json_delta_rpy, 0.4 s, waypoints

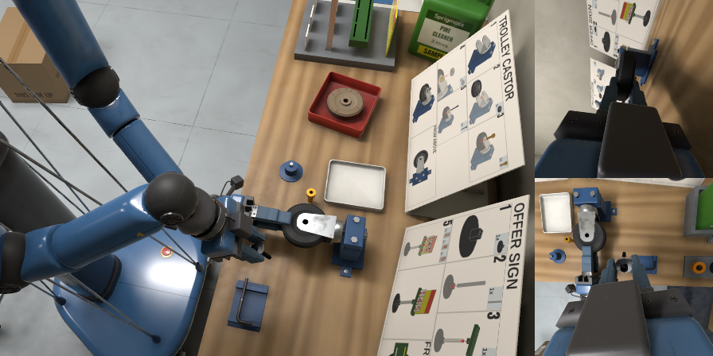R 512 -66 199, 49 9 -87, 18 -98 0, 29. L 548 51 75, 100 1 1, 1 -1 -100, 24. Base. Camera 615 -342 962, -13 48 -87, 98 21 -3

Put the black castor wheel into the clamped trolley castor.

{"right": {"position": {"x": -0.5, "y": 0.2, "z": 0.4}, "grip": 0.00}, "left": {"position": {"x": -0.1, "y": 0.5, "z": -0.3}, "rotation": {"roll": 0.0, "pitch": -0.1, "yaw": 0.0}, "grip": 0.45}, "base": {"forward": -0.1, "left": -0.1, "turn_left": 0.0}}
